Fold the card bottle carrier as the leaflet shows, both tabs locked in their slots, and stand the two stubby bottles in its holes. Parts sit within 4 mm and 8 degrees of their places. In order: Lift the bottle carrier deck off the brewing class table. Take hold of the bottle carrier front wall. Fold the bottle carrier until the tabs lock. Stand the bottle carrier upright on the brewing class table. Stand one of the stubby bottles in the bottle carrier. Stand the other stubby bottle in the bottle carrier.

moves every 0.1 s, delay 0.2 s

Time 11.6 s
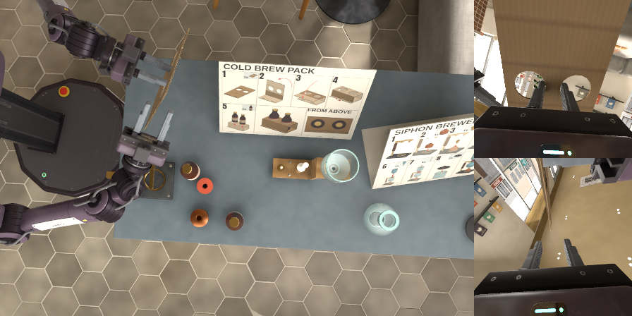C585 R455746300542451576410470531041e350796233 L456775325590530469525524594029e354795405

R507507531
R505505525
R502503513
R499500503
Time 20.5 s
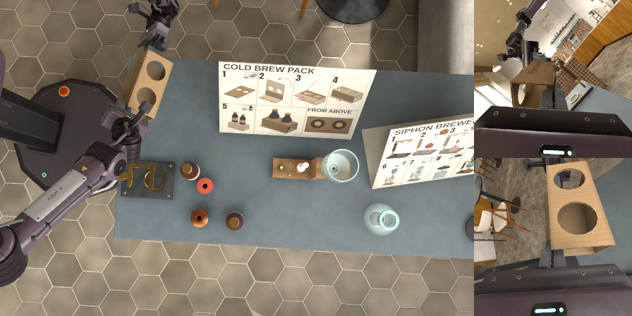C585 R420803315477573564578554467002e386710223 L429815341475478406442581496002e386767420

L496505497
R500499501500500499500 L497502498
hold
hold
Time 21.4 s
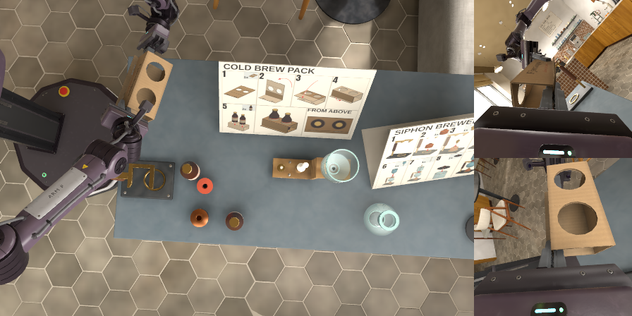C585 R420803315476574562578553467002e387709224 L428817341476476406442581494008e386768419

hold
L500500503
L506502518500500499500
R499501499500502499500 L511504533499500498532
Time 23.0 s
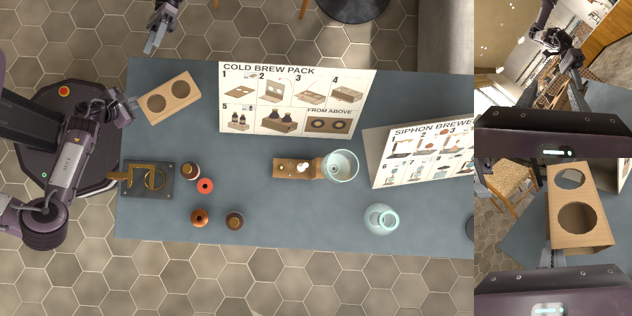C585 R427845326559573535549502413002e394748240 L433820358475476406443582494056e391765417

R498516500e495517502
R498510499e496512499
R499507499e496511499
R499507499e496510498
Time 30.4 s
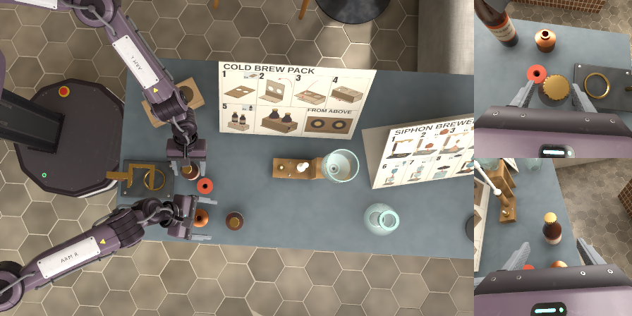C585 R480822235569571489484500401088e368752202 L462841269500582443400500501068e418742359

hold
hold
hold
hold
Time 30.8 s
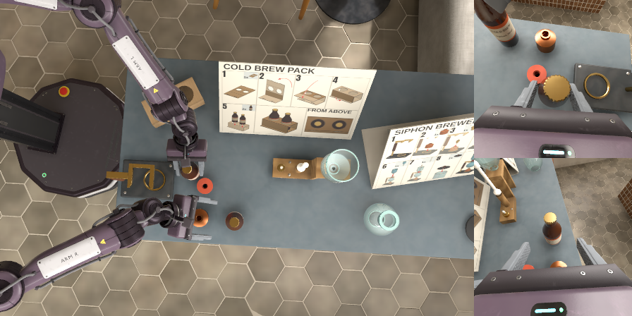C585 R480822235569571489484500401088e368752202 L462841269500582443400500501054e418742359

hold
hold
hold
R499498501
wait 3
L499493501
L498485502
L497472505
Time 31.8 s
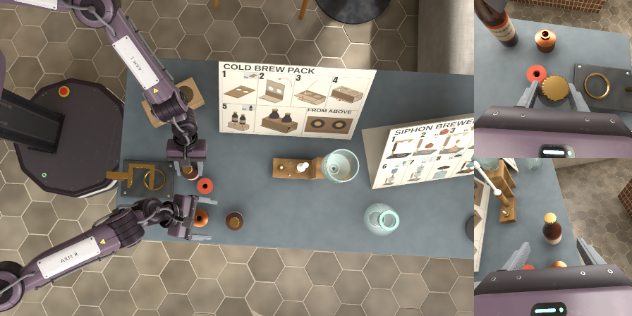C585 R480822235569571489484500401088e368752202 L462841269500582443400500501053e418742359

L494463512499500500500
R498498502 L493461525
L491464539
L492471548
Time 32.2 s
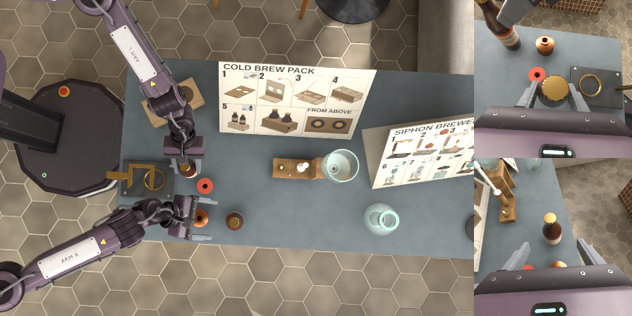C585 R480822235569571489484500401088e368752202 L460829272500582443400500501053e419731369

L493478554
L493486557
L493490557e486496544
L494494555e484501541
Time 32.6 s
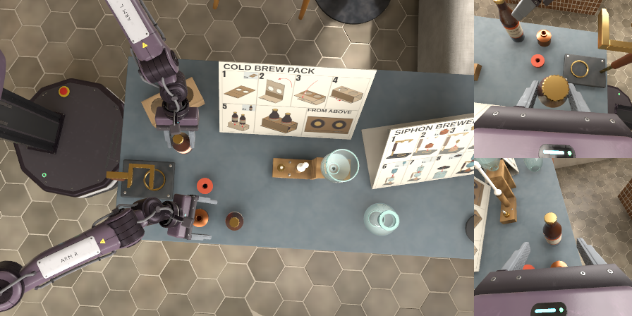C585 R480821236569571489484500401088e368752202 L457817294500582443400501501053e416722391

L496498551e484504535
L497501545e485509528
L499502537
L501505529
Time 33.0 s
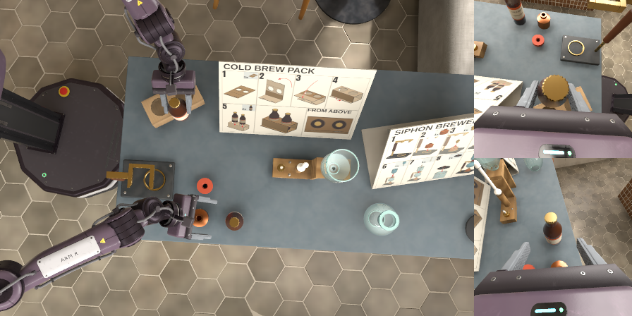C585 R480821236569571489484500401088e368752202 L455816317500582442400500501053e408723408

L503505521
L501503512
hold
hold
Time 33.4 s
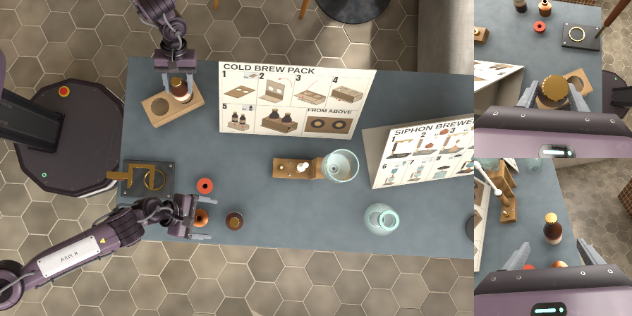C585 R480821236569571489484500401088e368752202 L456818328499582442400500501053e405724413

hold
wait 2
L499498499
hold
hold
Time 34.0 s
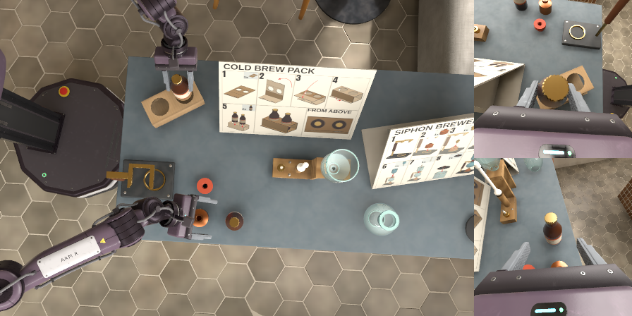C585 R480821236569571489484500401088e368752202 L456818328499582443400500501053e405724413

hold
L499506499
L500515498
L500518499
L499518500
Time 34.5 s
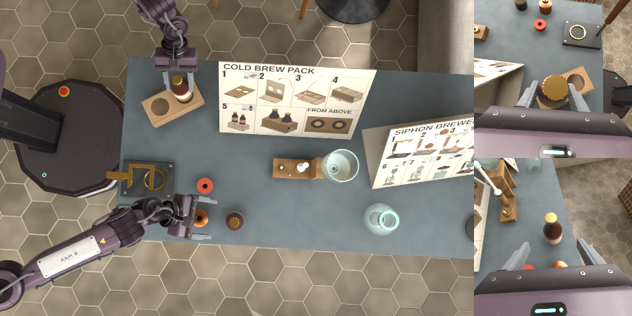C585 R480821236569571489484500401088e368752202 L456821328499582443400500501053e406726412

L498522500e505518494
L498526500e505522493
L499525501
L499520501
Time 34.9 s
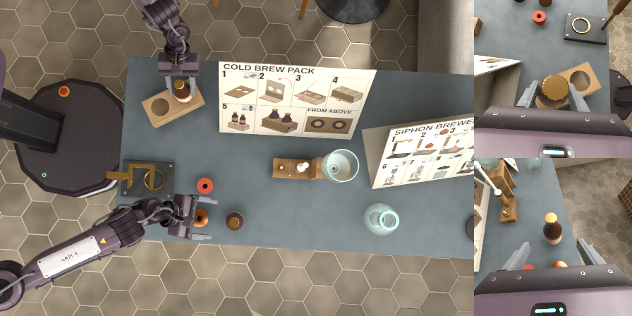C585 R480821236569571489484500401088e368752202 L456831327499582443400500501053e407732410

L499512500
L499507500500500500519
L499502500
hold
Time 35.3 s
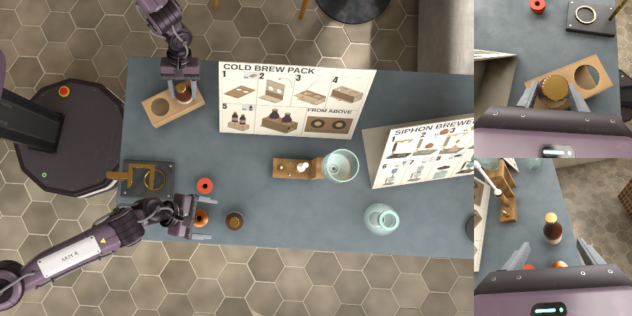C585 R480822236569571489484500401088e368752202 L456839328499582442400500501053e408736408

hold
hold
hold
hold
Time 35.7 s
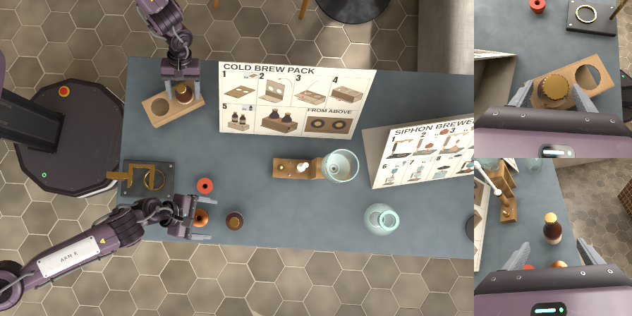C585 R480821236569571489484500401088e368752202 L456840328499582442400500501072e409736408

hold
R511512499 L498487509
R524525499500500500492 L499474518
R529531499 L501467526
R529530497500500500480 L500468531
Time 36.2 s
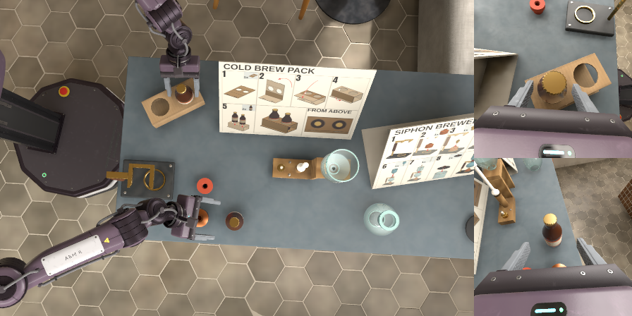C585 R486827235569571489484500401088e372754207 L456834331500582443400500501072e406733411

R525527496 L500477534
R519520497 L499488533e487499513
R509510498 L499496520e495503508
L499499506
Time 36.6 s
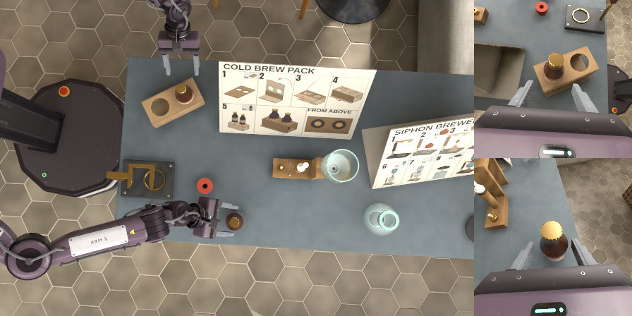C585 R497839234569572489484500401068e381760220 L457825346500582442400500501072e399729421

hold
R498500499500500500472
L499499500
hold
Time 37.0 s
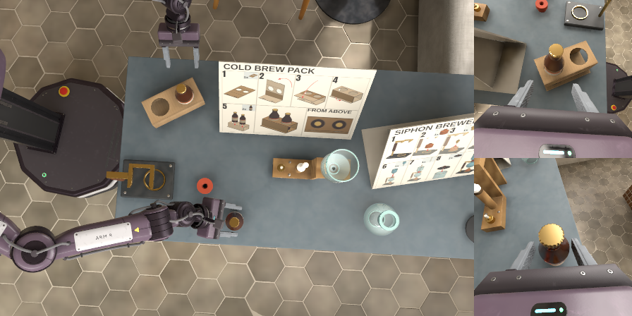C585 R498840233569571489484500401068e381760221 L457825347499582442400500501072e398729421

hold
hold
hold
hold
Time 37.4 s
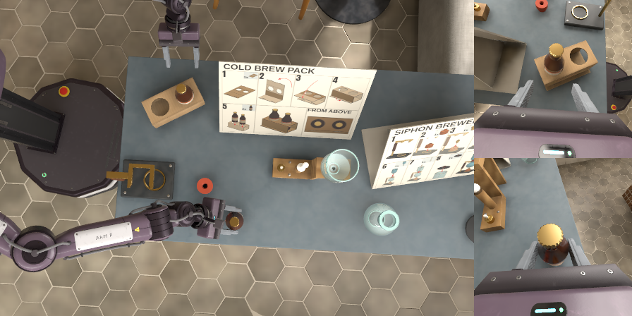C585 R498840234569571489484500401053e382760221 L457825347499582442400500501072e398729421

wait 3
R498499499
hold
hold
R498493499
R498485500
R498470504500499499500
R495459511
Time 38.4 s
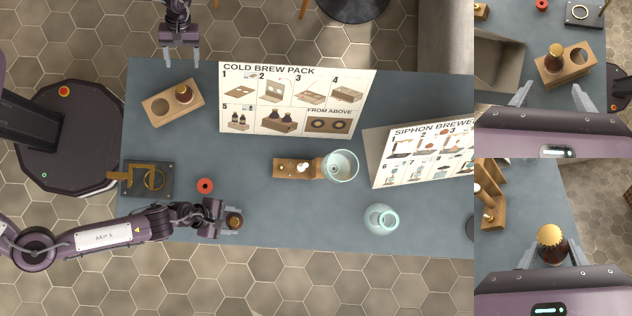C585 R498839234569572489484500401053e381759220 L457825347499582442400500501072e398729421

R489454523
R482456535500499500500
R476465544
R472473549
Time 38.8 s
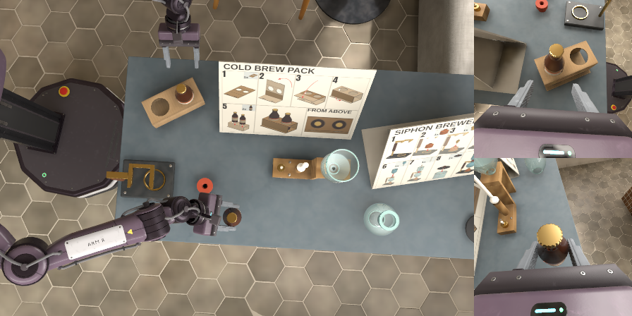C585 R494823241569572490485500401053e379753213 L457824347499582442400500501072e398729421

R469481551500499499500
R467486552
R466491553e509505514
R465493553500499500500
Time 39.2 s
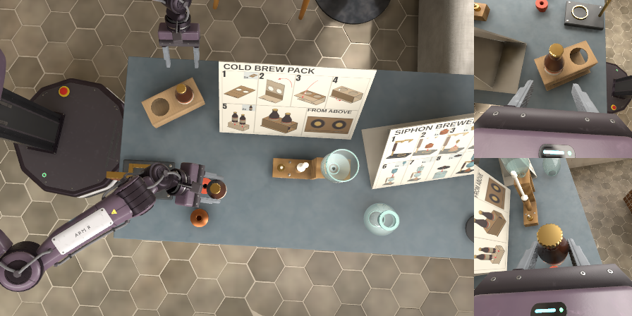C585 R482812262570571490487499401053e379753213 L457825347499582442400500501072e398729421

R465496553
R464499553
R464501552501499500500
R463503551
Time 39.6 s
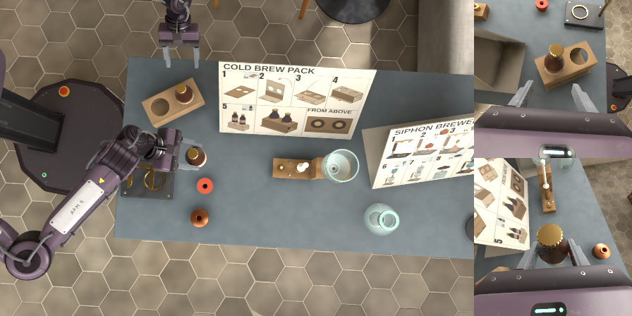C585 R467810285570571491488499401053e383758223 L457825348499582442400500501072e398729421

R464505549
R466506546500499500500e498530540
R470507539e491533535
R473508531e486530526
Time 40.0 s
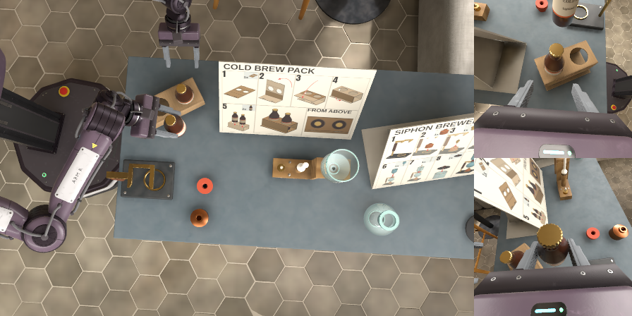C585 R452813306570571492489500401053e384770239 L457825348499582442400500501072e398729421

R477508522500499500500e488520514
R481507514e494510505
R489504507e499503501
R495501502e502499500
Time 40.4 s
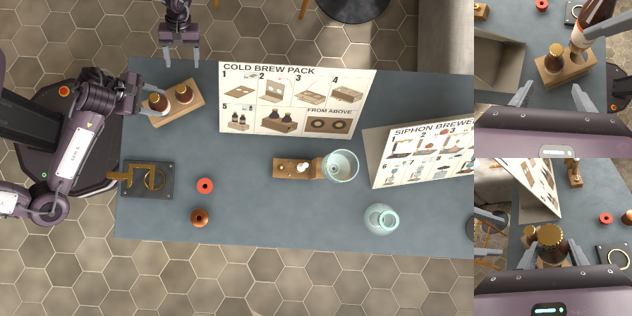C585 R443816318569572493490499400053e379780246 L457824348499582442400500501072e398729421

Re503498499
hold
hold
R498506499
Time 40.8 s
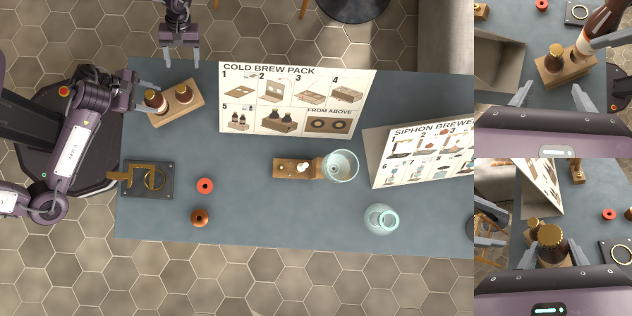C585 R440818320570572493491499400053e378781247 L457825347499582442400500501072e398729421

R498514499
R498517498
R498518499
R498523499
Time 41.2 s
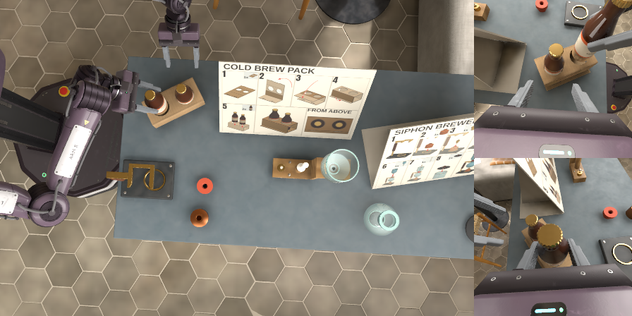C585 R440823320570571493490499400053e381777244 L457825347499582442400500501072e398729421

R499526499
R499524498
R498519499
R498512499
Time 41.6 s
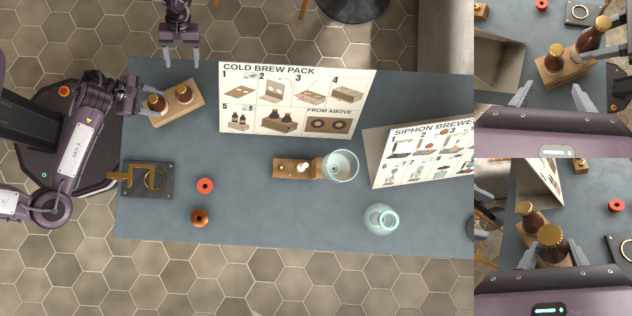C585 R440834320570571493490499400053e385771244 L457825348499582442400500501072e398729421

R498508499500500499519
hold
R498500500
hold
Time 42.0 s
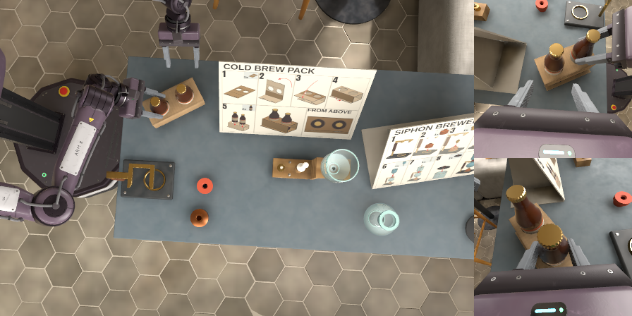C585 R440839320570571493490500400053e386769245 L457825347499582442400500501072e398729421

hold
hold
R499499499
hold
hold
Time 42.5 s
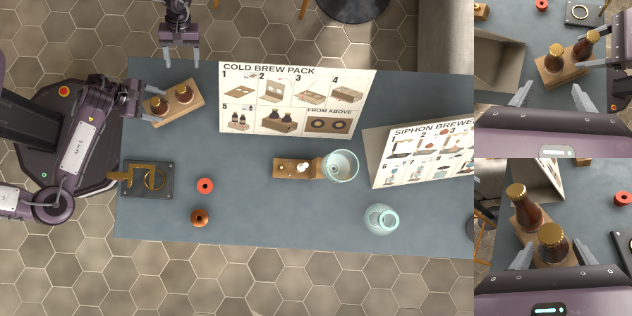C585 R440839320570571493491499400072e386769245 L457825347499582442400500501072e398729421

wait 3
R499499498
hold
hold
R499499500
R497498500
R489490501
R479479502
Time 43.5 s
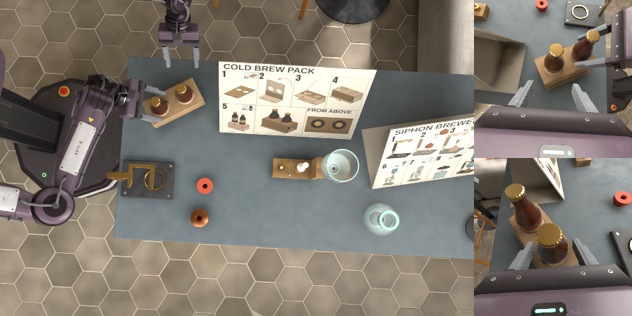C585 R440839320570571493490499400072e386769244 L457825347499582442400500501072e398729421

R471470503500500500500
R467465503
R467460503500500500500
R470461501
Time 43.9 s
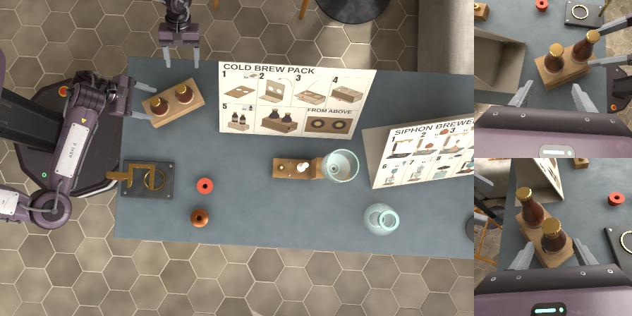C585 R430829321570571494491500400072e376782243 L457825347499582442400500501072e398729421

R482475499
R494491499
hold
hold
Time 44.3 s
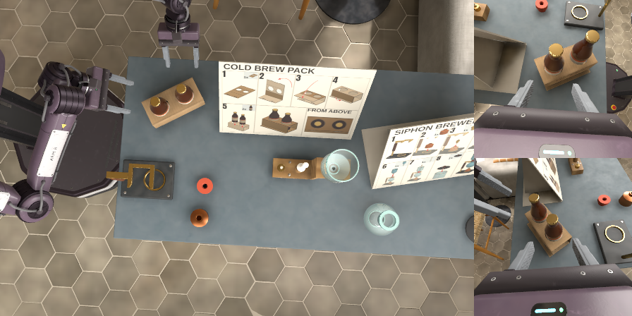C585 R420817321570571494491500400072e362794248 L457824348499582442400500501072e399729421

hold
hold
hold
hold
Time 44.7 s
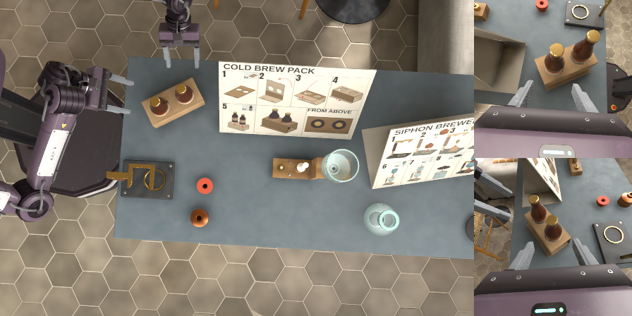C585 R421817321570571493491500400072e362794248 L457825347499582442400500501072e399729421

L499499499
hold
hold
hold
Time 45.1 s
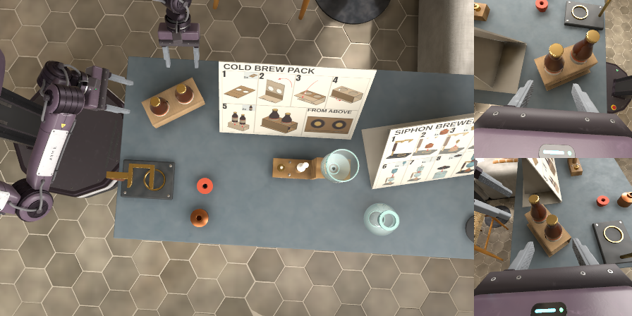C585 R421817322570571493491500400072e362794248 L457825347499582442400500501072e399729421

hold
hold
hold
hold
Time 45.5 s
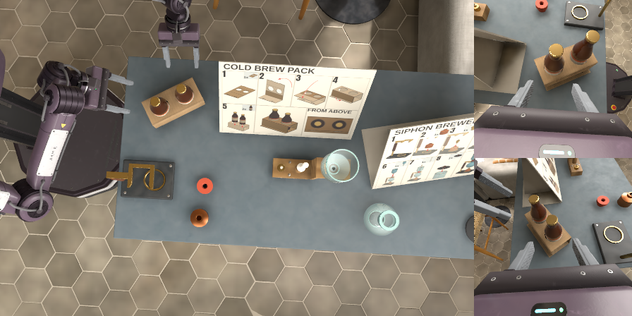C585 R421817322570571493491500400072e362794248 L457824347499582442400500501072e399729421

hold
hold
hold
hold
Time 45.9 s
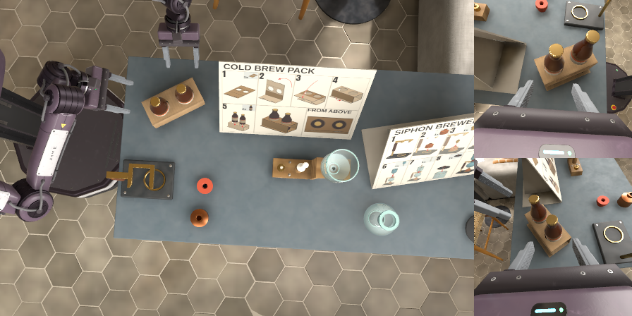C585 R421817322570571493491500400072e362794248 L457824347499582442400500501072e399729421

done
